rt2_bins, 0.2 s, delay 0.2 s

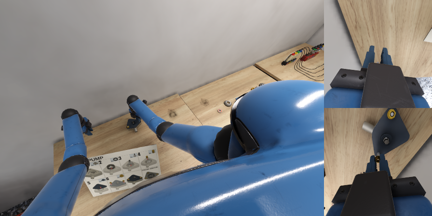R 603 -96 84, 0 0 -100, 86 51 0, 12. L 640 245 117, 0 0 -100, -96 29 0, 20. Base. Head -28 55. Camera 94 -34 910, 51 -27 -82, -47 -88 0

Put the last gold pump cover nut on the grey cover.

0 128 128 125 129 128 128 254 128 128 128 128 128 128 200 128 128 128 128 128
